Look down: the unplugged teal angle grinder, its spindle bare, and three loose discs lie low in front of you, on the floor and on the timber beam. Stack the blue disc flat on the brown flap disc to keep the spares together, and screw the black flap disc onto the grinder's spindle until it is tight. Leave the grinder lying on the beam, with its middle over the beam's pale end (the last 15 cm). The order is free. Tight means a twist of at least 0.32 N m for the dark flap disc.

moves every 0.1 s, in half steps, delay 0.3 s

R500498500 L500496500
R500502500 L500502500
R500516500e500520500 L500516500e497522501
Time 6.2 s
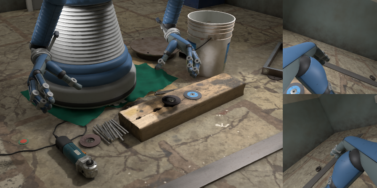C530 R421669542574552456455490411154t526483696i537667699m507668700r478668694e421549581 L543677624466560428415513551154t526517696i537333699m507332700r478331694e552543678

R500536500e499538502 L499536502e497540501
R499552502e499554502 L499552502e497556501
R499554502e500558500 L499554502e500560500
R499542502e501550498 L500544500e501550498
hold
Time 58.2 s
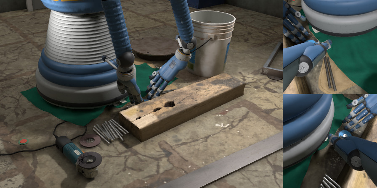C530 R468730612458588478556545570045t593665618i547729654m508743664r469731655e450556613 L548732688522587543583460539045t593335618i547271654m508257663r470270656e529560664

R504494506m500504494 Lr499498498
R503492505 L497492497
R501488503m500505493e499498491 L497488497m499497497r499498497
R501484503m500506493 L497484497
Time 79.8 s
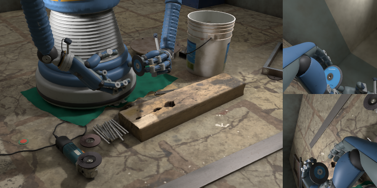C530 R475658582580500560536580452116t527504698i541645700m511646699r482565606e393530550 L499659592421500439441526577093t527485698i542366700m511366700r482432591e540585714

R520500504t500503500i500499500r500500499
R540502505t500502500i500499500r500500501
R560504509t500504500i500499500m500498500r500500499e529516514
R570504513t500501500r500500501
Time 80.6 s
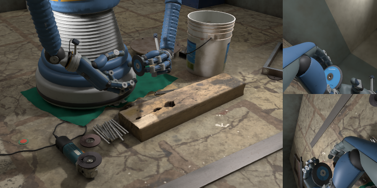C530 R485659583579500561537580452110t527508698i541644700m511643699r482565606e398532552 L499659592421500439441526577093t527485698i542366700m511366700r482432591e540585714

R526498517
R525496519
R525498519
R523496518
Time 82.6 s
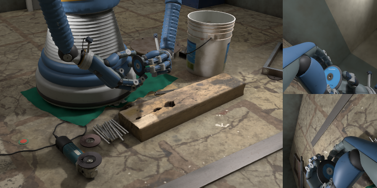C530 R495659589580500560536580452093t527514698i542633700m511633700r482565599e404533555 L499659592421500439441526577093t526485698i542366700m511366700r482432591e540585714

Rr500501496
Rr500501496
Lt502490500i500505500m499505499r500499499
Rr500502498 Lt500497500i500502500m500502500r500499500
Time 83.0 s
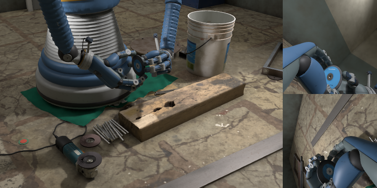C530 R495659589580500560536580452093t527514698i542633700m511633700r481566594e404533555 L499659592421500439441526577093t526485698i542366700m511366700r482432591e540585714

Lt500501500i500499500m500499500r500501500
Lt500502500i500498500m501498500r500501501
Lt500503500i500497500m500497500
Lt500504500i500496500m500496500
Lt500510500i500490500m500490500r500502507
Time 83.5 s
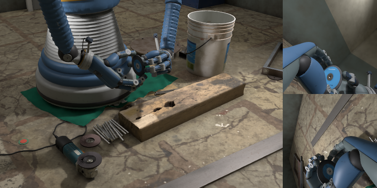C530 R495659589580500561536580452093t527514698i542633699m511633700r481569591e404533555 L499659592421500439441526577096t526486698i542364700m511364700r482432591e540585714

Lt500508500i500492500m500492500r500503510
Lr500503510
Lr500501508
R496498499 L501496503
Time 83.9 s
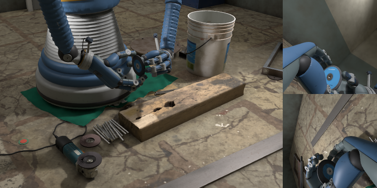C530 R495659588580500560536580452093t527514698i542633699m511633700r481569591e404533555 L499659592421500439441526577115t526496698i542355700m511354700r482435599e540585714

R481498487 L515496513r500500503
R462498475 L532496525
R446502461495500503500 L551498538502500501500r500500501e520492523
R437508456489498509500 L559500545506500502500e526490530
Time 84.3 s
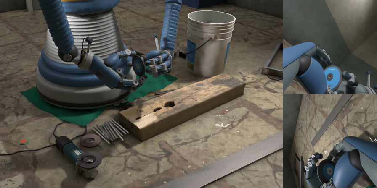C530 R494659588580500560536580452093t527514698i542633699m511633700r481569591e403533555 L499659593421500439441526577116t526497698i542354700m511354700r482436605e541585714

R432520456480494516500 L561508546513500506500e534482537
R433530461470492526500 L559518545522498509500e546474540
R434538463465490530500 L556526540532498513500e555466544
R434542465461488534500 L555532537540498513500e561458546
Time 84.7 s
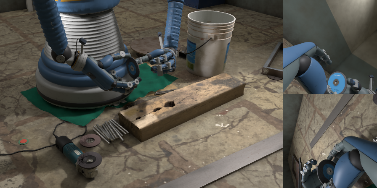C530 R486661582579506561534579449093t527514698i542633699m511633700r481569591e400530553 L507660598421501439441524577116t526497698i542354700m511354700r482436606e545583718

R433544467461488535500 L554536535546496515500
R433546467460488537500 L554536535547496516500
R435546468458488537500 L554536535547496516500
R436548470458488537500 L554538535547498516500
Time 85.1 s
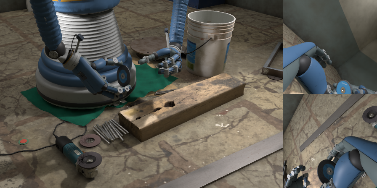C530 R476669577573529561524573436093t527514698i542633699m511633700r481569591e401523551 L516665604421506439439505579116t526497698i542354700m511354700r482436606e554578725

R438548471458488537500 L554536533547498516500
R437548473460488537500 L553538532548498514500
R437548473460488537500 L553538532548498514500e546446503
R438550471458488537500 L553538532548498514500
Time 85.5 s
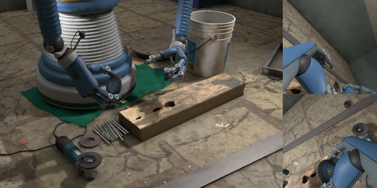C530 R465678572562555556516562423093t527514698i542633699m511633700r481569591e409518552 L524671609422514439438480576116t526497698i542354700m511354700r482436606e562570730

R438550471458488537500 L554538533548498514500
R437552473458490539500e629530600 L555536531548498514500
R439554473458490539500 L553536530546498513500
R442556477456490538500 L552534528544498513500
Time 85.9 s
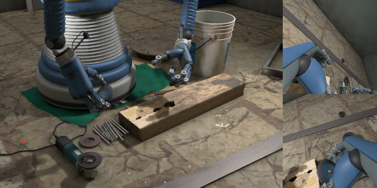C530 R455687567547575546511547412093t527514698i542633699m511633700r481569591e424517560 L531678614421521443440457567116t526497698i542354700m511354700r482436606e569561730

R448560479456490536500e592566611 L543528523539498511500
R454566487459490535500e563574595 L534522518531500508500
R460574495462490532500e535580577 L523512512
R465580505465492530500e518586567
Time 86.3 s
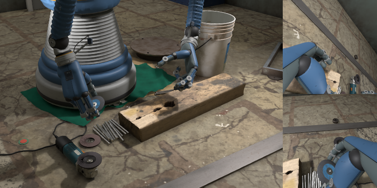C530 R445696562530590531508530405093t527514698i542633699m511633700r481569591e440524576 L539684618420527447443438554116t526497698i542354700m511354700r482436606e574553724

R466588512467492529500e504596563
R471590518467492529500e493600559
R473586518470492526500e485598552 L499496497501500498500
R477572518474494521500e478586541
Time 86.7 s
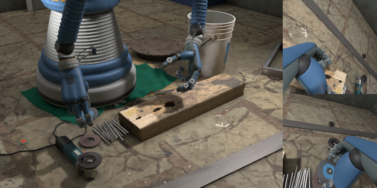C530 R438710560512598513510512401093t527514698i542633699m511633700r481569591e444535585 L542686620419530449444432548116t526497698i542354700m511354700r482436606e575550719

R484548511482496515500e480562527
hold
R497510503
hold
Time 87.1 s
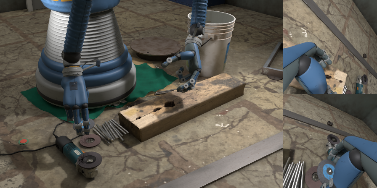C530 R434721561501600501512501401093t527514698i542633699m511633700r481569591e442548591 L542686620420531449444432548116t526497698i542354700m511354700r482436606e575549719

hold
hold
R511514504e485516495
R522532505e473532493
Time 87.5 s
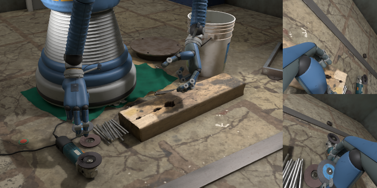C530 R433722562499600500513500401093t527514698i542633699m511633700r481569591e441550592 L542686620419531449444432548116t526497698i542354700m511354700r482436606e575549719

R534552507499500497500e465550503
R540560507
R534556505
R526546504
R516536503
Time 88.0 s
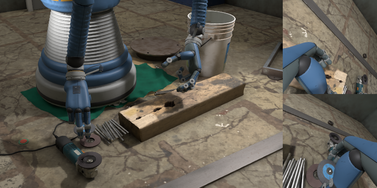C530 R436727562499600500513500401093t527514698i542633699m511633700r481569591e437555592 L542686620420531449444432548116t526497698i542354700m511354700r482436606e575550719

R508532503
R502528501
R502526501
R500522500
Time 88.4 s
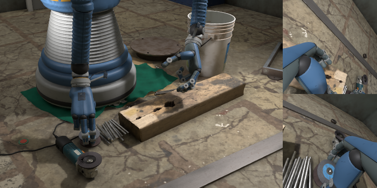C530 R440735563500600500513500401093t527514698i542633699m511633700r481569591e434562596 L542686620420531449444433548116t526497698i542354700m511354700r482436606e575549719

R499518502
hold
hold
R500500500
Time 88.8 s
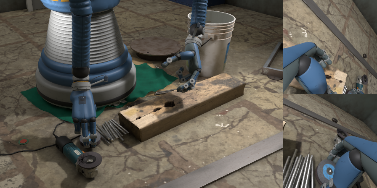C530 R441739563500600500513500401093t527514698i542633699m511633700r481569591e431566598 L542686620420531449444432548116t526497698i542354700m511354700r482436606e575550719

hold
hold
hold
Rt500510500i500496500m500494499
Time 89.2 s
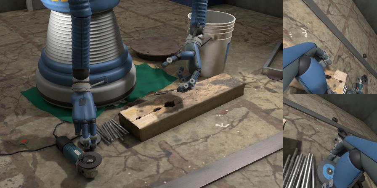C530 R441740563500600500513500401093t527514698i542633699m511633700r481569591e431567598 L542686620420531449444432548116t526497698i542354700m511354700r482436606e575550719

Rt500503500i500499500m500498500
Rt500499500i500501500m500501500
Rt500498500i500502500m500502500
Rt500497500i500503500m500503500
Rt500496500i500504500m500504500
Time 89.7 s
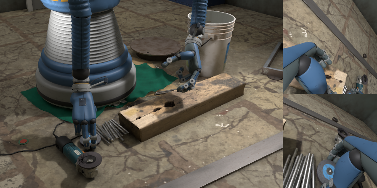C530 R441740563500600500513500401095t527513698i542634699m511634700r481569591e431567598 L542686620419531449444432548116t526497698i542354700m511354700r482436606e575550719

Rt500494500i500507500m500508500r500498507
Rt500496500i500506500m500506500r500496510
Rr500496511
Rr500499508
R500494500r500500505
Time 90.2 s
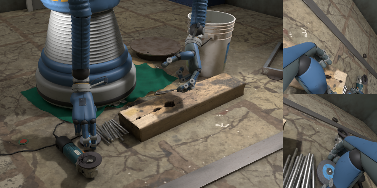C530 R441740563500600500513500401108t527507698i542641700m511641700r482567595e431567598 L542686620419531449444432548116t526497698i542354700m511354700r482436606e575550719

R500480500
R500460500t500497500i500504500m500504500r500500502
R500436500t500491500i500510500m500510500
R498418499t500497500i500503500m500503500
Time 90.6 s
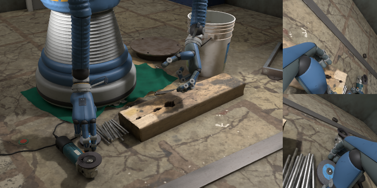C530 R441740563500600500513499401110t527506698i542643699m511643700r482564605e431567598 L542686620419531449444432548116t526497698i542354700m511354700r482436606e575550719

R496404492501504498500t500492500i500508500m500508500
R491400482501508496500t500488500i499508501m500513500
R481414462501518492500t500488500
R472434440500528487500t500493499i500505500
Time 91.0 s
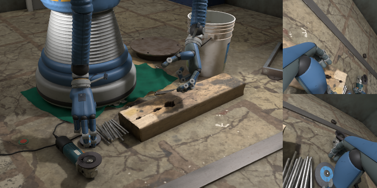C530 R441731563501600499513499401122t527501698i542649700m511649700r482565607e437557594 L542686620419531449444432548116t526497698i542354700m511354700r482436606e575550719

R461456422502536482500i500505499
R456470410501542479500t500499500e453480438
R453476402499546477500i500502500
R453478400497546476500
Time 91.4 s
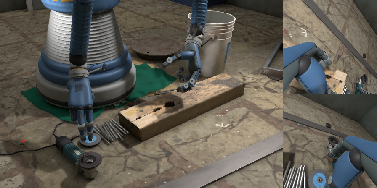C530 R439719557505600498503497400148t527488698i541660700m511662700r482565607e437547585 L542686620419531449444432548116t526497698i542354700m511354700r482436606e575550719

R453480402496546475500
R455480407496544475500
R461482422496538480500
R469486435497530484500
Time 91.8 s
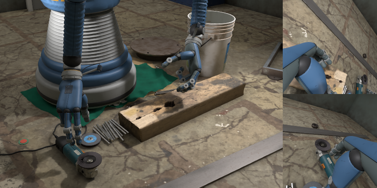C530 R432716543516599495480498402150t527487698i541663700m511663700r482565607e429545576 L542686620419531449444432548116t526497698i542354700m511354700r482436606e575549719

R482490458
R489494477499510496500
hold
hold
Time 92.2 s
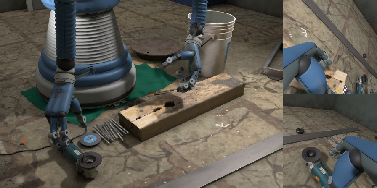C530 R427713531525596489461500408150t527487698i541663700m511663700r482565607e422544570 L542686620419531449444432548116t526497698i542354700m511354700r482436606e575549719

hold
hold
hold
Rt500499500i499501500m499501500r500498508
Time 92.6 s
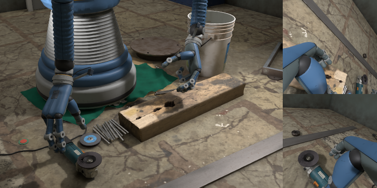C530 R427713529525596489459500409150t527487698i541663700m511663700r482565607e421544570 L542686620419531449444432548116t526497698i542354700m511354700r482436606e575550719

Rt500497499i497503499m498503500r499504541
Rt500497499i496504499m497504500r497535575
Rt500497499m497504500r495588573
Rr498588540
Rr500555508
Rr501522498
